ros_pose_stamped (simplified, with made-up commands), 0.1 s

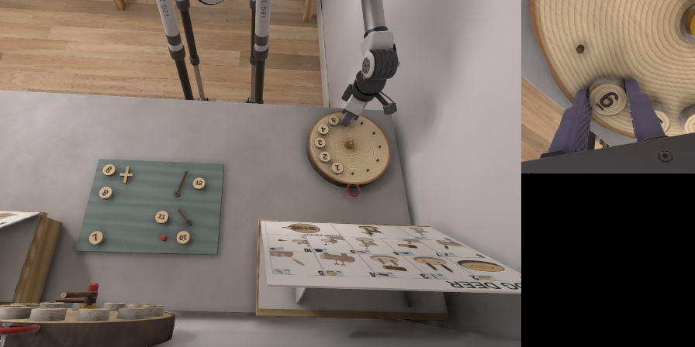R 487 403 822, 0 0 -100, 83 -56 0, 33. Base. Camera 970 69 1558, -38 7 -92, 5 100 5
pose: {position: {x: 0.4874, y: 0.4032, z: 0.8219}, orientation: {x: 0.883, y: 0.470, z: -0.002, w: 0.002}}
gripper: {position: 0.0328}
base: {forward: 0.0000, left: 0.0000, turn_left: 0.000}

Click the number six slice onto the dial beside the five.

pose: {position: {x: 0.4875, y: 0.4033, z: 0.8229}, orientation: {x: 0.883, y: 0.470, z: -0.004, w: 0.005}}
gripper: {position: 0.0478}
base: {forward: -0.0002, left: -0.0001, turn_left: 0.000}
